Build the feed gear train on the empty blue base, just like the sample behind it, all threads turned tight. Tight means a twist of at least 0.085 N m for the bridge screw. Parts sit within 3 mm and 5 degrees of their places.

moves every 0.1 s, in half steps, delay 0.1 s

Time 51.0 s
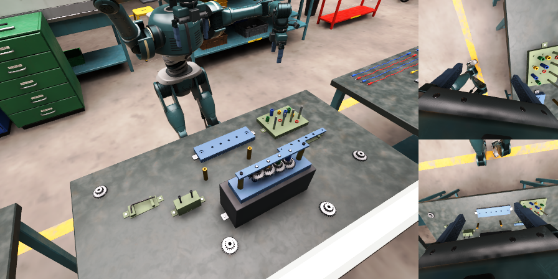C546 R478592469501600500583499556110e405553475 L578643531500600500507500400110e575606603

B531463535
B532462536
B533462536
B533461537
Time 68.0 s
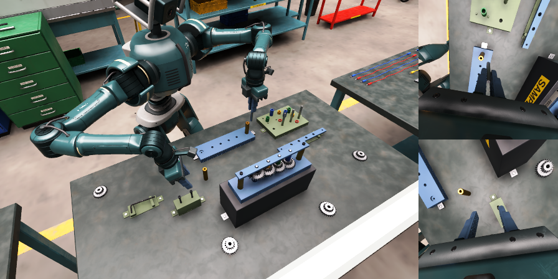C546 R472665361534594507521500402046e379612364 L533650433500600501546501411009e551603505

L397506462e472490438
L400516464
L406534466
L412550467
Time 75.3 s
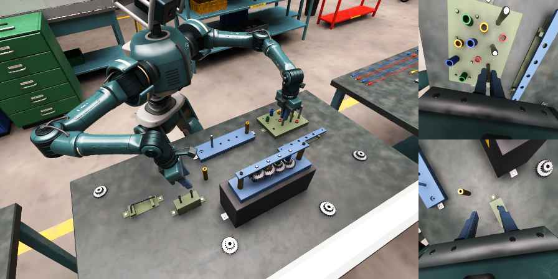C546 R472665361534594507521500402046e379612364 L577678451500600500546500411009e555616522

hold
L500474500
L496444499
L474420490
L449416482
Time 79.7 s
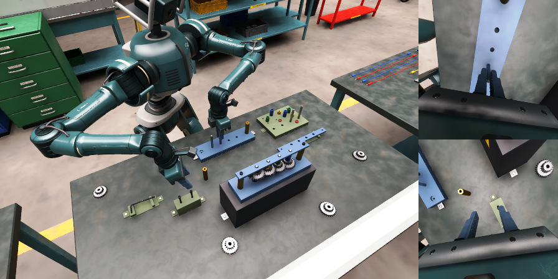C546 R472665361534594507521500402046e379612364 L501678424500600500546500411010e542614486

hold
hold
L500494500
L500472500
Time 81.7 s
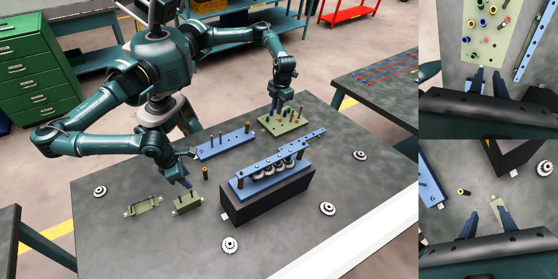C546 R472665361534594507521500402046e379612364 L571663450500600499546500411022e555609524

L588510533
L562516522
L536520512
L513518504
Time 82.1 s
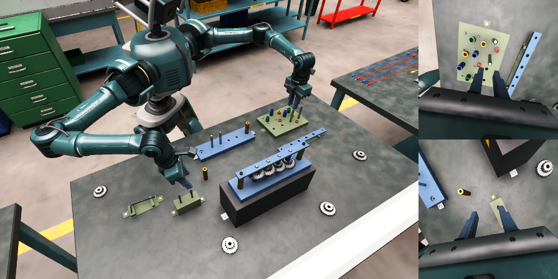C546 R472665361534594507521500402046e379612364 L586665456499600500546500411022e555610524

L504512501
hold
hold
hold
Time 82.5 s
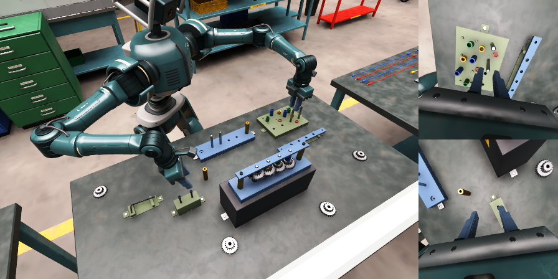C546 R472665361534594507521500402046e379612364 L588668457500600500546500411022e555611524

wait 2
L500516500
L502532501
L502546501
L500548500
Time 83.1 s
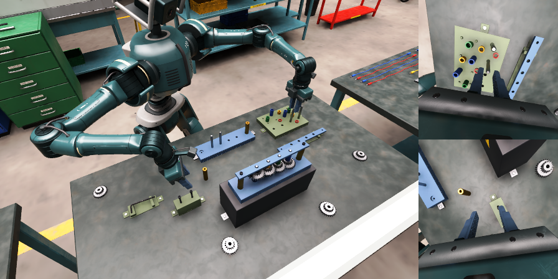C546 R472665361534594507521500402046e379612364 L588672457500600500546500411022e555614524

L498534499
L500516500
hold
hold
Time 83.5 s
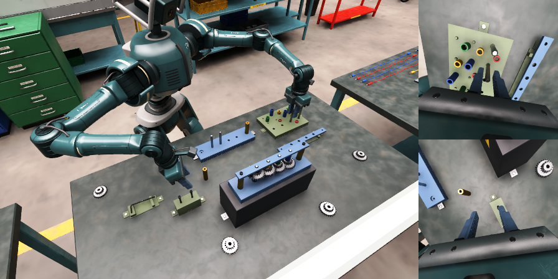C546 R472665361534594507521500402046e379612364 L588678457500600500546500411022e555616523

L500500500500500500478
hold
hold
hold
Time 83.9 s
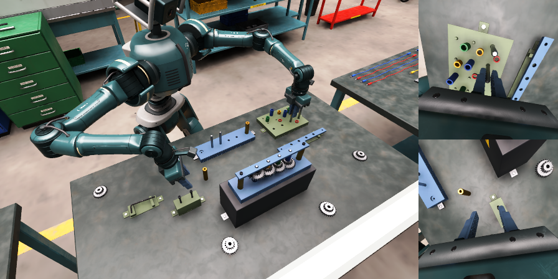C546 R472665361534594507521500402046e379612364 L588678457500600500546500411009e555616523

hold
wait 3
L498472499
L492444498
Re501500498 L470426488e500458506
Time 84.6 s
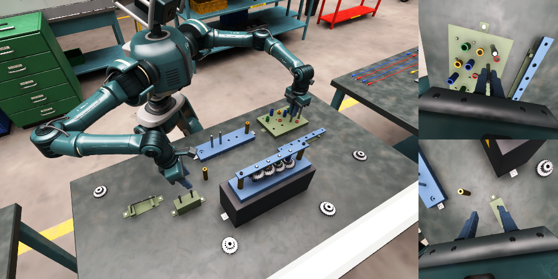C546 R472665361534594507521500402046e379612364 L588675457500600500546500411009e555613524

L442428479
L421432470
L412444467500500500500
L404458465
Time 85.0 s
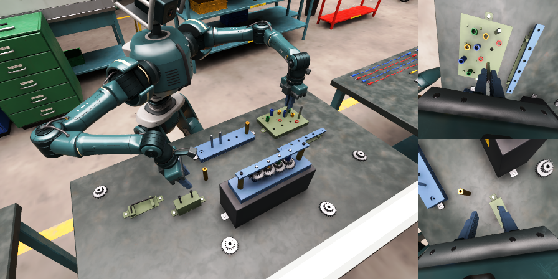C546 R472665361534594507521500402046e379612364 L575660452500600500546500411009e555606524

L400468466
L398472463
L397476462
L398478463500500500500
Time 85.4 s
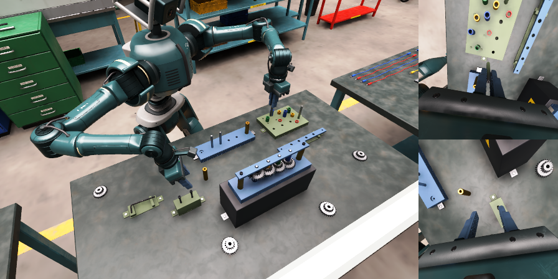C546 R472665361534594507521500402046e379612364 L554653444500600500546500411009e554602518

L398480463
L398490463
L400506464e484488446
L404528465
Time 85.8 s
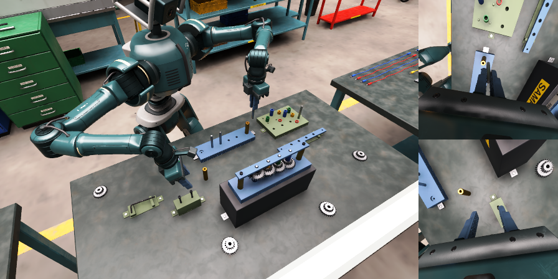C546 R472665361534594507521500402046e379612364 L532650436500600500546500411009e551600507

L412550467
L424564474
L440568478498500499500
L462556488
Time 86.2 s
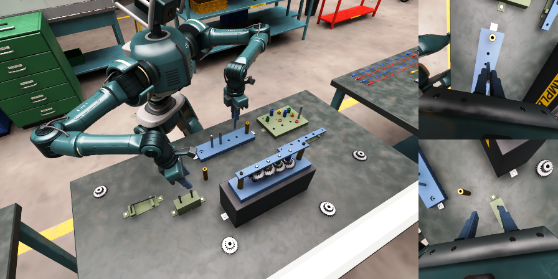C546 R472665361534594507521500402046e379612364 L514661430500600501546501411009e547604496

L483540494
L496524499
L500512500
L500504500
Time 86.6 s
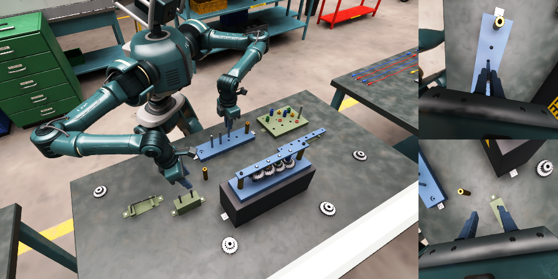C546 R472665361534594507521500402046e379612364 L511669429500600500546500411009e547607494

hold
hold
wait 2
L500508500
L500516500
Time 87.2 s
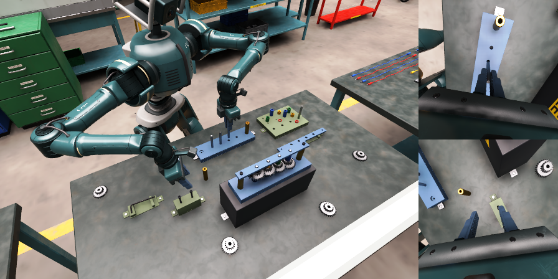C546 R472665361534594507521500402046e379612364 L511670429501600500546500411009e547608494

L500518500
L500514500
L500512500
L500514500
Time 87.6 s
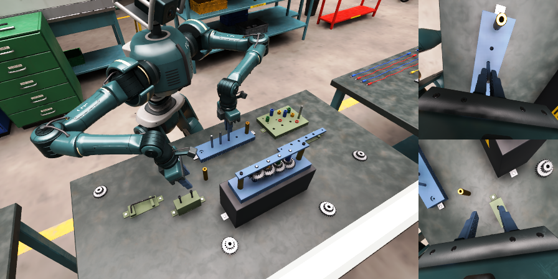C546 R472665361534594507521500402046e379612364 L511673429500600500546500411009e547610494

L500522500
L500526500
L500522500
L500514500
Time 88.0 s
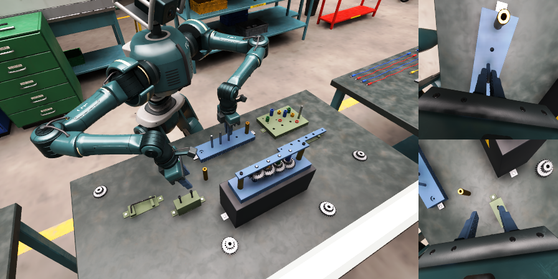C546 R472665361534594507521500402046e379612364 L511678429501600500546500411009e547612494

hold
L500504500
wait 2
L500504500499500502513
hold
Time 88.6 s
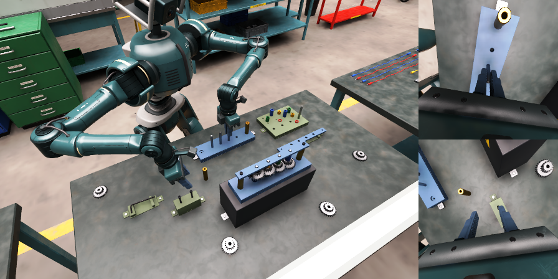C546 R472665361534594507521500402046e379612364 L511678429500600500546500411010e547613494

hold
hold
L500484500
L500456500
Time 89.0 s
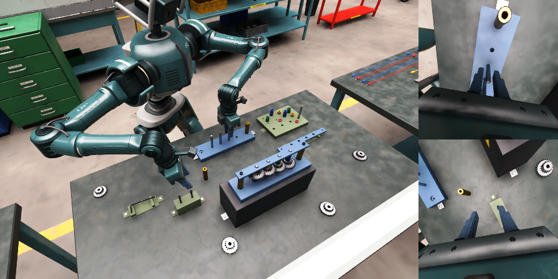C546 R472665361534594507521500402046e379612364 L511678429500600500546500411022e547612494

L517438506
L547438517
L577454529
L595472537
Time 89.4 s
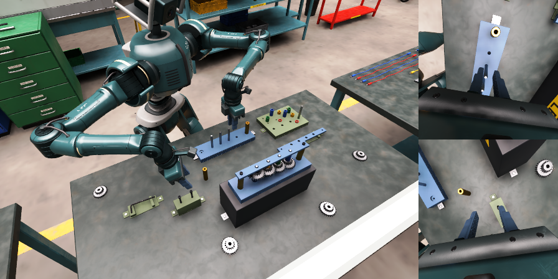C546 R472665361534594507521500402046e379612364 L520666432500600500546500411022e550606501

L605486540
L607492541
L607496541
L605496540
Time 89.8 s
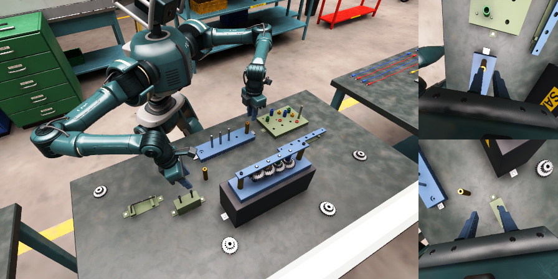C546 R472665361534594507521500402046e379612364 L542664440500600499546499411022e554606515

L605498540
L605498538502500501500
L605498538
L605496538
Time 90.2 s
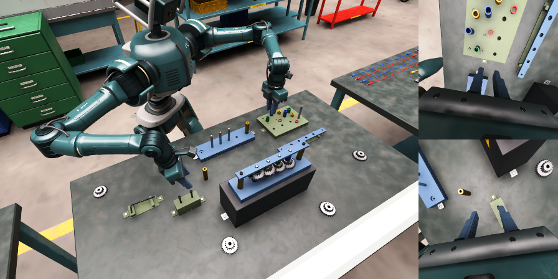C546 R472665361534594507521500402046e379612364 L564663449499600500546500411022e555607523

L607498541
L605502540
L603506539
L598508536
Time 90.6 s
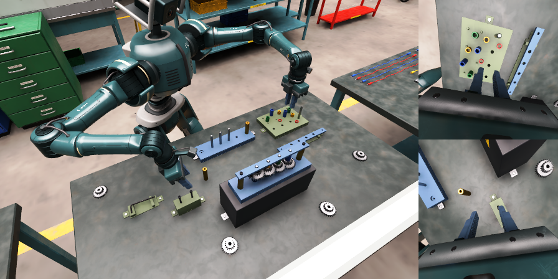C546 R472665361534594507521500402046e379612364 L587663457499600500546500411022e555608526

L579512530
L549518518
L523520507
L510516503
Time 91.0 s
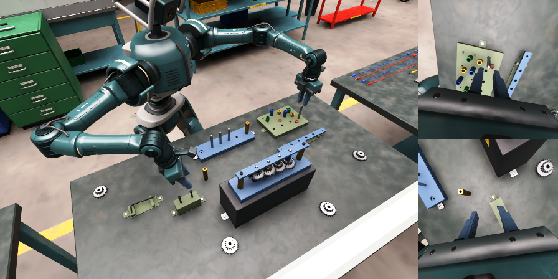C546 R472665361534594507521500402046e379612364 L599667462500600500546500411022e555610523

L502510501
hold
hold
hold
hold
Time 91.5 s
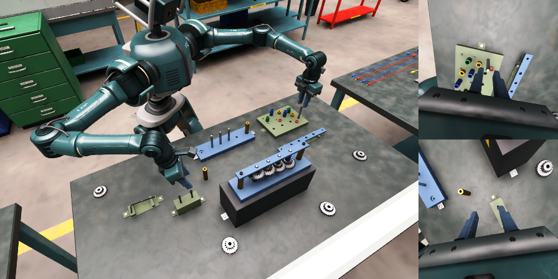C546 R472665361534594507521500402046e379612364 L599668462500600500546500411022e555611523

hold
L502514501
L504530501
L502546501
L500550500
L500534500
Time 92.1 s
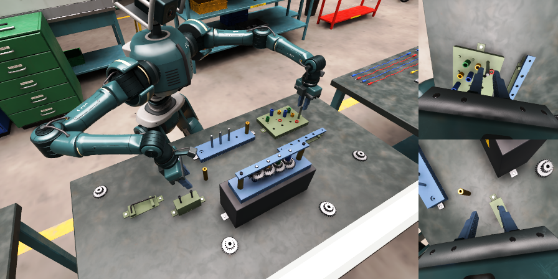C546 R472665361534594507521500402046e379612364 L600673462500600500546500411022e555614523

L500516500
hold
hold
hold
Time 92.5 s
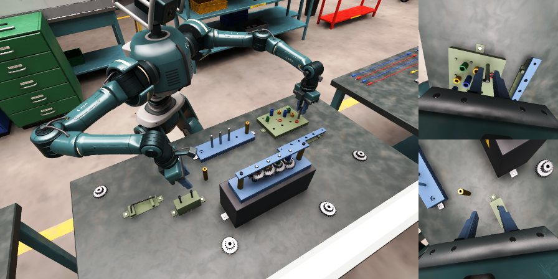C546 R472665361534594507521500402046e379612364 L599678462500600500546500411022e555616522

L500500500500500500478
hold
hold
hold
hold
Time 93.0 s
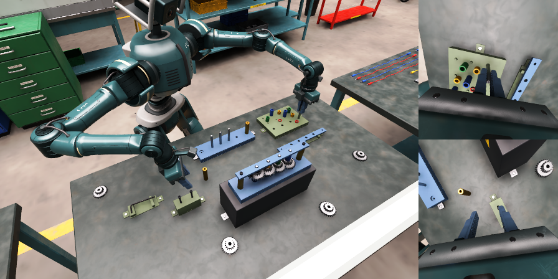C546 R472665361534594507521500402046e379612364 L599678462500600500546500411009e555616522

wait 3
L500472500
Re499500502 L497446497e501466503
L474426490
L447428481
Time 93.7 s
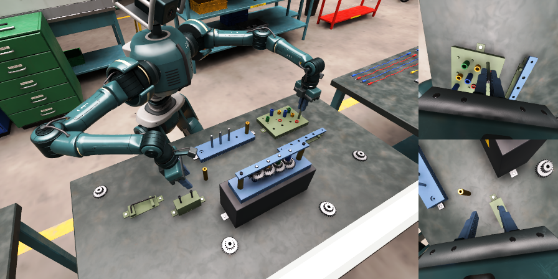C546 R472665361534594507521500402046e379612364 L599673462500600500546500411009e555613523

L424438474
L412452467
L404462465
L402464464
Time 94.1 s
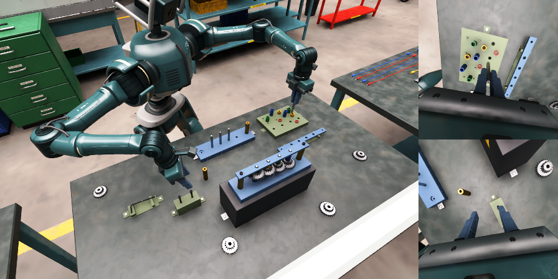C546 R472665361534594507521500402046e379612364 L582659456500600500546500411009e555605526

L402464464
L404464465
L404464465500500500500
L402464464
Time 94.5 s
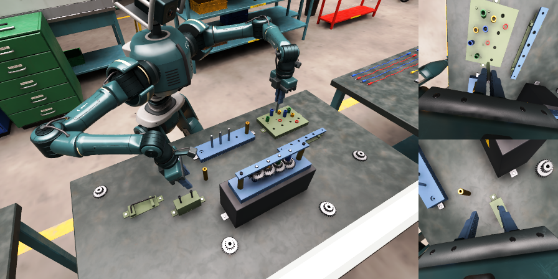C546 R472665361534594507521500402046e379612364 L564652449500600500546500411009e554602524

L402468464
L403476462
L402496464e488484452
L404520465
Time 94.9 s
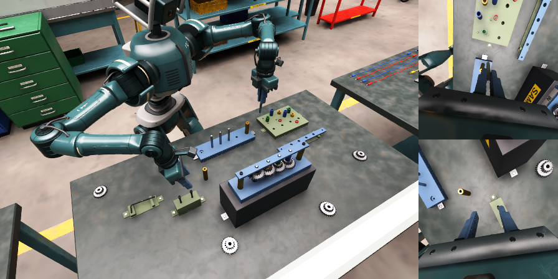C546 R472665361534594507521500402046e379612364 L543646442500600500546500411009e552598516

L410546467
L423566471
L447578481
L470582490
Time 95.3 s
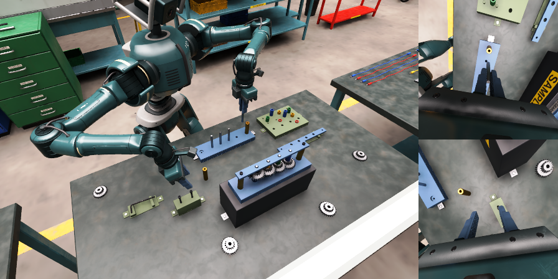C546 R472665361534594507521500402046e379612364 L523656434500600501546501411009e550601503

L489564496
L498542499
L500524500
L500512500
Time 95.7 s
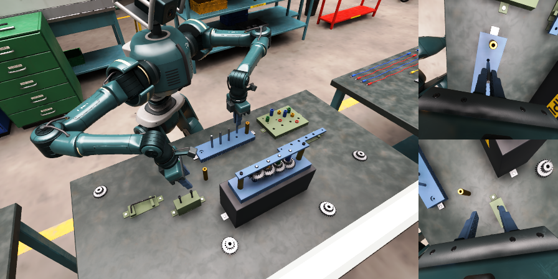C546 R472665361534594507521500402046e379612364 L521668433500600500546501411009e550606502

L500504500
hold
hold
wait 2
L502508501
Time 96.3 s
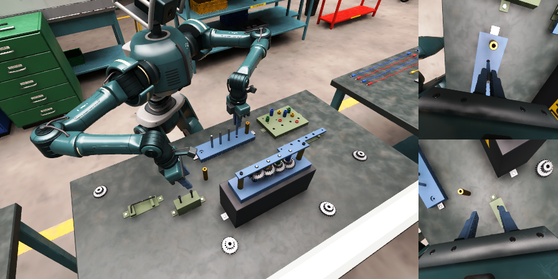C546 R472665361534594507521500402046e379612364 L520669433500600500546501411009e550607502

L501514503
L499516502
L500514500
L500514500
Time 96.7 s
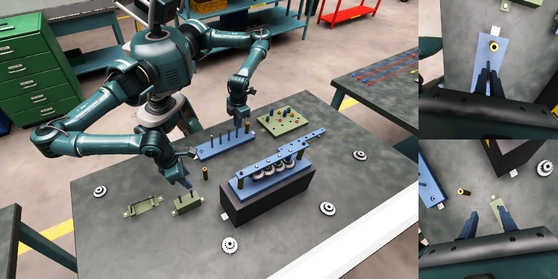C546 R472665361534594507521500402046e379612364 L521672434500600500546501411009e550609502

L500514500
L500520500
L500526500
L500522500
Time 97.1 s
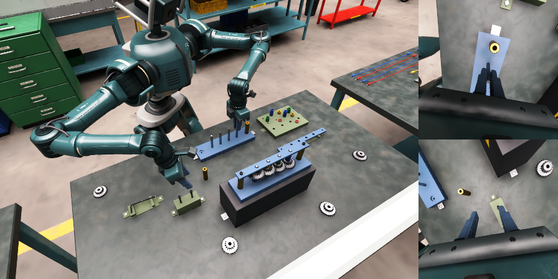C546 R472665361534594507521500402046e379612364 L521677434500600500546500411009e550611502

L500514500
L500506500
hold
hold
L500504500500502500516
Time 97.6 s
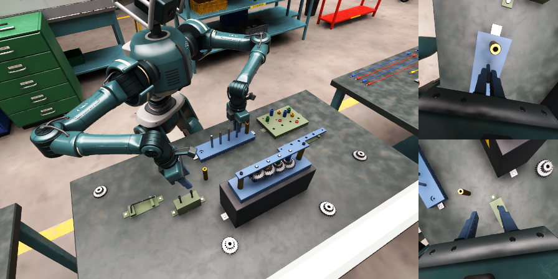C546 R472665361534594507521500402046e379612364 L521678434500600500546500411009e550612501

hold
hold
hold
L500484500
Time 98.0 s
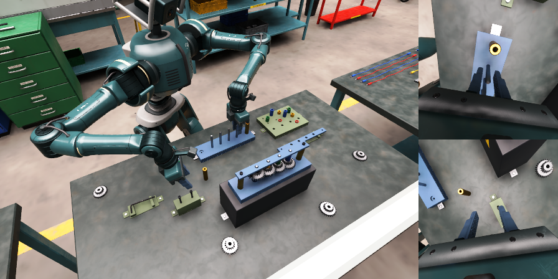C546 R472665361534594507521500402046e379612364 L521679434500600500545500411025e550612501

L500458500
L517442507500504500500
L542444520500510500500
L570464531500518500500
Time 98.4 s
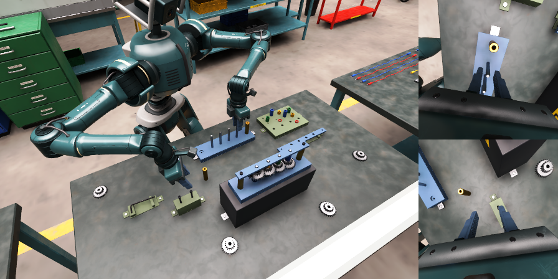C546 R472665361534594507521500402046e379612364 L523670435500600500543500410025e551607505

L588488539500524500500
L597506544500526500500
L597514544502526501500
L597520544502528501500e508506555
